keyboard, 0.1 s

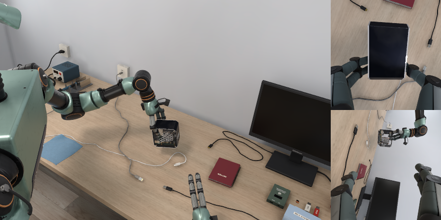R 145 757 682, -2 3 100, -27 -96 3, 126, tips 0 -73 145, 12 72 147, -12 72 147. L 12 767 1060, 34 94 -5, -21 2 -98, 59, tips 0 40 141, 12 -37 137, -12 -37 140. Camera 915, 3 54 84, 100 -5 0

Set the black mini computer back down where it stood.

L> a8 f3 w19 q2 j1 x15
